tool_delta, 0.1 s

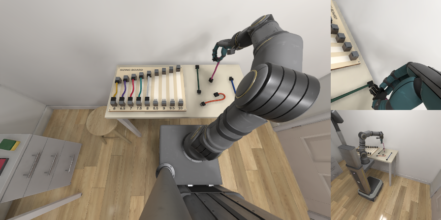R 266 411 482, 0 100 0, -39 0 92, 21, tips 13 22 104, 17 55 105, 3 55 106. Base. Head 0 66. Camera 1415, 0 91 41, 100 0 0

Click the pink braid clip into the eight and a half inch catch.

R524533470500500524485t501518494i500488496m501494497 B500500500
